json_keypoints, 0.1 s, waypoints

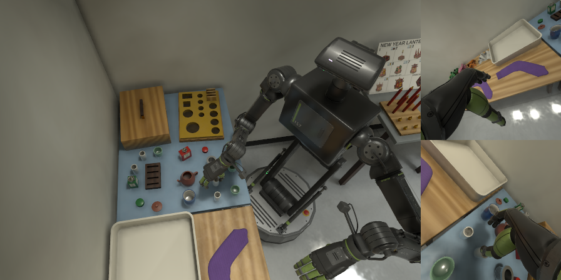R 458 -136 107, 0 -1 -100, 97 -22 0, 56, tips 15 12 125, 23 82 126, 7 82 125, -10 40 66, -21 39 60. L 436 339 343, -1 1 -100, -96 29 1, 96, tips 15 12 123, 21 -106 124, 4 -106 125, -13 -107 122, -28 -104 102. Base. Camera 773 257 1236, -33 -43 -84, -80 60 0
{"right": {"points": [458.0, -135.2, 227.4, 421.4, -127.9, 107.3, 495.1, -144.7, 107.6], "thumb": [14.9, 11.5, 124.6], "index": [23.4, 82.0, 125.7], "middle": [6.7, 82.3, 125.3], "ring": [-10.0, 40.0, 65.8], "little": [-21.4, 39.3, 59.6]}, "left": {"points": [436.6, 337.6, 463.3, 380.3, 355.3, 343.8, 491.4, 322.0, 342.8], "thumb": [15.0, 12.0, 123.1], "index": [21.1, -105.6, 124.2], "middle": [4.0, -106.2, 125.3], "ring": [-12.5, -106.9, 121.5], "little": [-28.1, -104.4, 102.2]}, "base": [0.0, 0.0, 0.000]}

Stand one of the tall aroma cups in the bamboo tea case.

{"right": {"points": [467.0, -96.4, 206.0, 430.5, -88.9, 85.8, 504.8, -105.0, 86.3], "thumb": [15.0, 11.2, 124.6], "index": [23.4, 82.1, 125.7], "middle": [6.8, 82.5, 125.4], "ring": [-9.8, 40.0, 65.9], "little": [-21.2, 39.3, 60.0]}, "left": {"points": [436.0, 336.9, 463.6, 379.7, 354.6, 344.1, 490.8, 321.3, 343.1]}, "base": [0.0, -0.1, 0.000]}
